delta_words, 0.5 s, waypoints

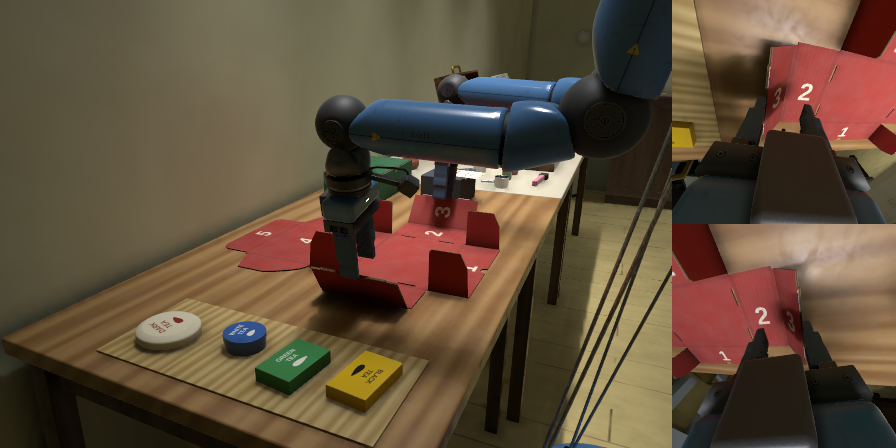R 236 317 1172, -10 98 -18, 46 21 87, 51. L 29 317 782, 10 98 18, 46 -20 86, 51. Base. Camera 396, -1 31 95, 100 2 0

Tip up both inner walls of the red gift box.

R right 16 down 48 away 30 tipnear 3 tipleft 1 close 1 L left 15 down 48 near 30 tipaway 3 tipright 1 close 1 B500500500
